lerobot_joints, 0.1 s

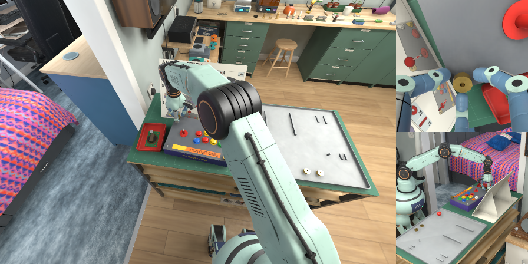R joints -36 53 56 -4 65 -91, 526 387 78, 0 1 -100, -62 79 0, 34, tips 0 -26 146, 22 12 147, -22 12 146. Torso joints 284. Base. Camera 43 220 673, 56 7 -83, 13 -99 0
{"j1.pos": -35.6, "j2.pos": 53.1, "j3.pos": 55.8, "j4.pos": -4.5, "j5.pos": 64.8, "j6.pos": -90.7, "grip.pos": 24, "thumb_x.pos": 0.0, "thumb_y.pos": -25.7, "thumb_z.pos": 146.4, "index_x.pos": 21.8, "index_y.pos": 12.3, "index_z.pos": 146.6, "middle_x.pos": -21.8, "middle_y.pos": 12.3, "middle_z.pos": 146.3, "t1.pos": 284.1, "forward.pos": 0.0, "left.pos": 0.0, "turn_left.pos": 0.0}

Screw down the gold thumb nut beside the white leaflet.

{"j1.pos": -35.6, "j2.pos": 53.3, "j3.pos": 55.4, "j4.pos": -4.3, "j5.pos": 65.2, "j6.pos": -120.4, "grip.pos": 24, "thumb_x.pos": 0.0, "thumb_y.pos": -25.0, "thumb_z.pos": 146.6, "index_x.pos": 21.6, "index_y.pos": 12.2, "index_z.pos": 146.6, "middle_x.pos": -21.2, "middle_y.pos": 12.7, "middle_z.pos": 146.5, "t1.pos": 284.1, "forward.pos": 0.0, "left.pos": 0.0, "turn_left.pos": 0.0}
